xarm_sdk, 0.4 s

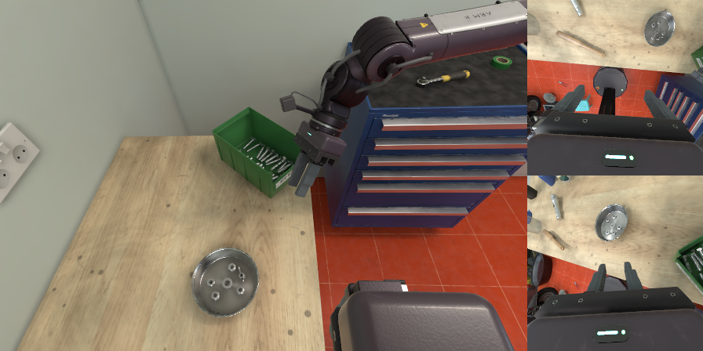R 452 -386 1101, 38 49 -79, 30 -87 -39, 33. L 443 -38 1327, 0 0 -100, 0 -100 0, 110. Camera 489 -67 1543, 6 -61 -79, -100 -3 -5
right.set_servo_cartesian([451.6, -385.9, 1100.5, -153.4, -28.4, 5.5])
right.set_gripper_position(255)
left.set_servo_cartesian([442.6, -37.7, 1327.5, -179.9, 0.1, 0.0])
left.set_gripper_position(850)

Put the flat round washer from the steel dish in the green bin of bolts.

right.set_servo_cartesian([516.5, -328.2, 1061.2, -161.4, -26.0, 13.6])
left.set_servo_cartesian([442.7, -37.8, 1327.1, -179.9, 0.1, 0.0])
